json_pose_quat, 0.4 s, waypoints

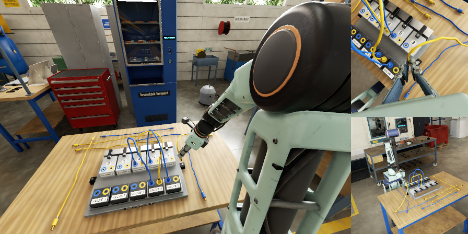R 442 -4 159, 26 34 -90, 80 -60 0, 9. Base. Head -12 33. Camera 7 117 670, 82 -17 -55, -20 -98 0
{"arm": {"position": [0.442, -0.004, 0.159], "rotation": [0.097, -0.873, -0.435, -0.198], "gripper": 0.009}, "base": [0.000, 0.000, 0.000], "head": [-0.202, 0.584]}

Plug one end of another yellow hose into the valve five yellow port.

{"arm": {"position": [0.395, 0.010, 0.151], "rotation": [0.195, -0.736, -0.604, -0.237], "gripper": 0.000}}
